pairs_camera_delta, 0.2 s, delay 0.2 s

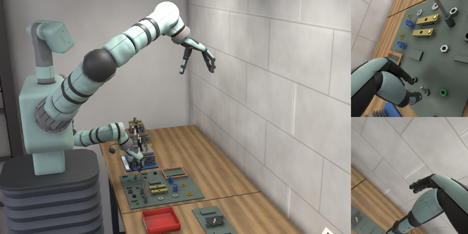R 69 -153 1433, 3 95 31, 97 -10 22, 81, tips 13 -10 103, 18 89 104, 3 90 105. L -178 237 1977, -8 88 47, -99 -13 8, 10, tips 12 -23 104, 13 -56 106, 6 -37 63. Base. Camera 1756, -3 -95 -30

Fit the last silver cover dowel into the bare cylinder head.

R: position x=+0 y=+0 z=+0 rotation rx=+0.0 ry=+0.0 rz=-0.1 | L: position x=+2 y=+1 z=-4 rotation rx=+3.3 ry=+13.3 rz=+11.2 grip=-1 thumb thumb_x=+0 thumb_y=-1 thumb_z=+0 index index_x=+0 index_y=-1 index_z=+0 middle middle_x=+0 middle_y=+0 middle_z=+0 | base forward=+0 left=+0 turn_left=+0.0
